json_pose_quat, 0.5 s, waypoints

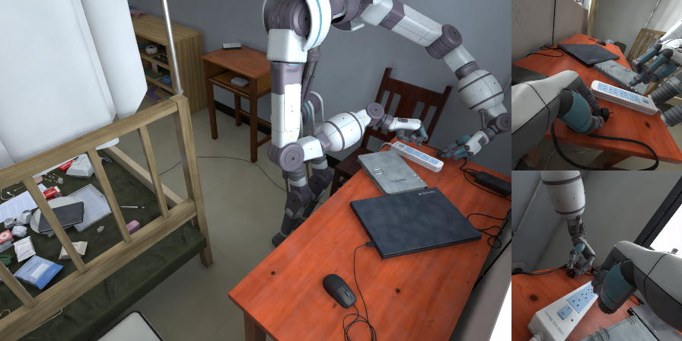R 431 212 490, 52 23 -82, 76 32 57, 0, tips 30 55 100, 26 61 154, 8 54 93. L 532 319 433, -70 -25 -67, -35 94 1, 4, tips 21 -41 153, 24 -77 154, 9 -54 81. Base. Camera 728 -1124 1323, -53 55 -64, 72 69 -1
{"right": {"position": [0.431, 0.212, 0.490], "rotation": [0.161, 0.525, 0.798, 0.250], "gripper": 0.000, "thumb": [0.030, 0.055, 0.100], "index": [0.026, 0.061, 0.154], "middle": [0.008, 0.054, 0.093]}, "left": {"position": [0.532, 0.319, 0.433], "rotation": [0.399, 0.164, -0.899, 0.068], "gripper": 0.004, "thumb": [0.021, -0.041, 0.153], "index": [0.024, -0.077, 0.154], "middle": [0.009, -0.054, 0.081]}, "base": [0.000, 0.000, 0.000]}

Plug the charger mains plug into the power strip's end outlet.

{"right": {"position": [0.432, 0.212, 0.491], "rotation": [0.160, 0.528, 0.795, 0.252], "thumb": [0.031, 0.055, 0.100], "index": [0.026, 0.060, 0.154], "middle": [0.009, 0.055, 0.093]}, "left": {"position": [0.532, 0.312, 0.493], "rotation": [0.388, 0.258, -0.885, 0.022], "gripper": 0.000, "thumb": [0.022, -0.053, 0.149], "index": [0.025, -0.064, 0.151], "middle": [0.009, -0.055, 0.079]}}
